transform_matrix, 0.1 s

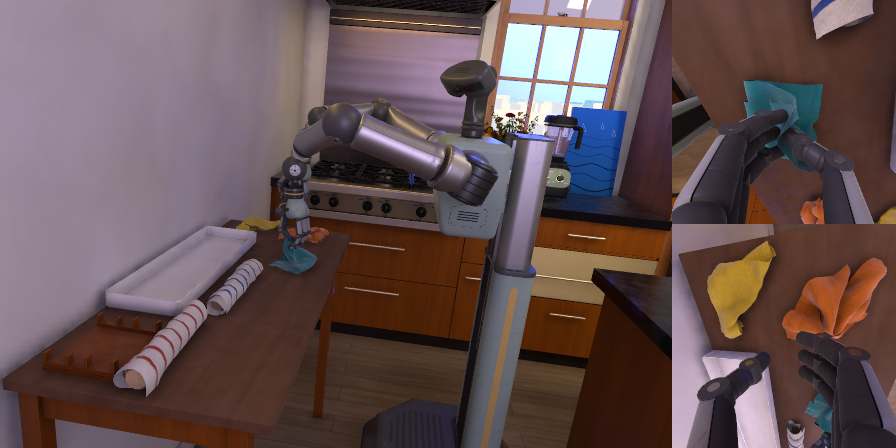R 631 -221 152, 23 1 -97, -97 0 -23, 31, tips 0 -25 145, 23 23 146, 0 23 147, -23 23 146. L 551 57 79, -4 0 -100, 93 -37 -4, 0, tips 0 7 143, 23 -5 145, 0 -11 147, -23 -3 144. Base. Camera 258 1464 545, 11 -96 -27, -99 -14 8
right matrix: 0.006 -0.973 0.231 0.631 -1.000 -0.005 0.007 -0.221 -0.006 -0.231 -0.973 0.152; gripper: 0.031; thumb: 0.000 -0.025 0.145; index: 0.023 0.023 0.146; middle: 0.000 0.023 0.147; ring: -0.023 0.023 0.146
left matrix: 0.366 0.930 -0.042 0.551 0.930 -0.366 -0.005 0.057 -0.020 -0.038 -0.999 0.079; gripper: 0.000; thumb: 0.000 0.007 0.143; index: 0.023 -0.005 0.145; middle: 0.000 -0.011 0.147; ring: -0.023 -0.003 0.144
base: 0.000 0.000 0.000

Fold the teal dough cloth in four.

right matrix: 0.007 -0.973 0.231 0.630 -1.000 -0.005 0.007 -0.221 -0.006 -0.231 -0.973 0.152; middle: 0.000 0.023 0.146; ring: -0.023 0.024 0.146
left matrix: 0.374 0.926 -0.057 0.553 0.927 -0.375 -0.003 0.057 -0.024 -0.052 -0.998 0.076; thumb: 0.000 0.002 0.140; index: 0.023 -0.004 0.145; middle: 0.000 -0.004 0.144; ring: -0.023 -0.003 0.145
